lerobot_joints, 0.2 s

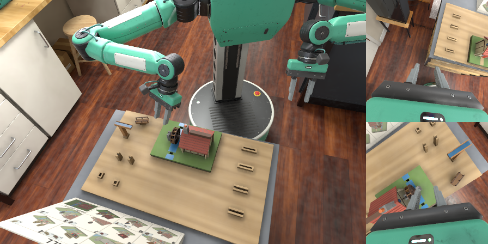R joints 65 76 -65 134 -117 101 103, 456 -402 132, 26 -31 -91, -76 -66 0, 35. L joints 95 39 -91 133 -116 81 77, 494 77 186, 50 -18 -85, -34 -94 0, 40. Torso joints 527. Camera 987 -314 848, -57 -1 -82, 11 99 -9
{"right_j1.pos": 65.4, "right_j2.pos": 76.0, "right_j3.pos": -65.5, "right_j4.pos": 134.0, "right_j5.pos": -117.4, "right_j6.pos": 100.5, "right_j7.pos": 102.6, "right_grip.pos": 32, "left_j1.pos": 95.4, "left_j2.pos": 39.1, "left_j3.pos": -90.5, "left_j4.pos": 133.1, "left_j5.pos": -116.5, "left_j6.pos": 80.7, "left_j7.pos": 77.0, "left_grip.pos": 36, "t1.pos": 526.7}

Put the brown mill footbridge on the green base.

{"right_j1.pos": 63.5, "right_j2.pos": 78.8, "right_j3.pos": -64.8, "right_j4.pos": 133.6, "right_j5.pos": -115.0, "right_j6.pos": 103.0, "right_j7.pos": 114.8, "right_grip.pos": 33, "left_j1.pos": 95.4, "left_j2.pos": 39.1, "left_j3.pos": -90.5, "left_j4.pos": 133.1, "left_j5.pos": -116.5, "left_j6.pos": 80.7, "left_j7.pos": 77.0, "left_grip.pos": 37, "t1.pos": 526.7}
